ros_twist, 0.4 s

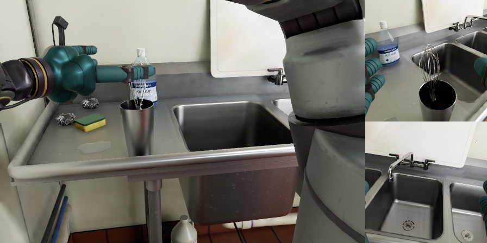R 674 -53 1250, 63 76 -14, 77 -62 13, 202, tips 0 -119 232, 37 116 235, 0 116 235, -37 116 235. L 82 718 1183, 99 11 -11, 11 -99 1, 167, tips 0 102 233, 37 -93 235, 0 -93 235, -37 -93 235. Camera -501 82 1385, 75 53 -40, 58 -82 0

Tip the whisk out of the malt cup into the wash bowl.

right_twist: {linear: {x: -0.001, y: -0.001, z: 0.000}, angular: {x: 0.00, y: 0.00, z: 0.00}}
right_gripper: {position: 0.202}
right_thumb: {thumb_x: 0.000, thumb_y: 0.000, thumb_z: 0.000}
right_index: {index_x: 0.000, index_y: 0.000, index_z: 0.000}
right_middle: {middle_x: 0.000, middle_y: 0.000, middle_z: 0.000}
right_ring: {ring_x: 0.000, ring_y: 0.000, ring_z: 0.000}
left_twist: {linear: {x: -0.008, y: -0.018, z: -0.086}, angular: {x: -0.18, y: 0.04, z: 0.08}}
left_gripper: {position: 0.138}
left_thumb: {thumb_x: 0.000, thumb_y: -0.027, thumb_z: -0.002}
left_index: {index_x: 0.000, index_y: 0.035, index_z: 0.000}
left_middle: {middle_x: 0.000, middle_y: 0.035, middle_z: 0.000}
left_ring: {ring_x: 0.000, ring_y: 0.035, ring_z: 0.000}
